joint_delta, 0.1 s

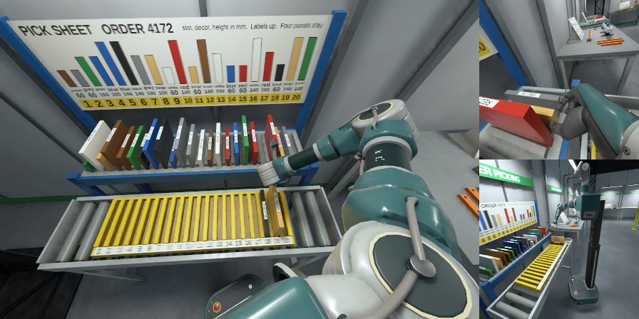R joints 79 59 -130 106 -157 89 28, 469 -427 958, 68 -28 -67, -39 -92 -1, 15, tips 15 26 124, 15 68 125, 6 44 74, -10 40 66, -21 39 60. Torso joints 863. Base. Head -26 52. Camera 121 -38 1577, 55 -27 -79, -44 -90 0

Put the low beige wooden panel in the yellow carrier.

R499495503483504488493499t500500500i500500500m500499500r500500500l500500499 B500500500 E501499
